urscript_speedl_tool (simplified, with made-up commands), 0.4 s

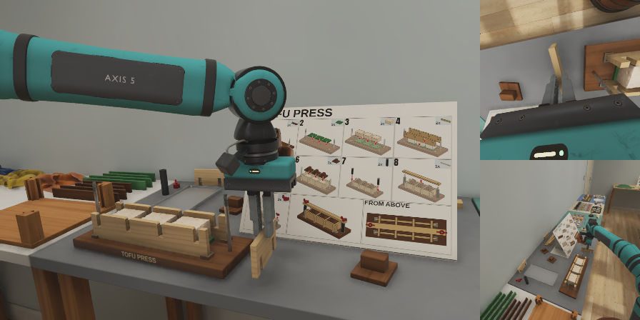R 22 246 562, 0 100 0, -93 0 36, 9. Base. Camera 1185, -2 22 98, 100 7 0

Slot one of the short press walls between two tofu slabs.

speedl(in_tool([-0.014, 0.060, -0.203, 0.00, 0.00, 0.02]), a=5)
rq_move(255)
set_base([0.000, 0.000, 0.000])
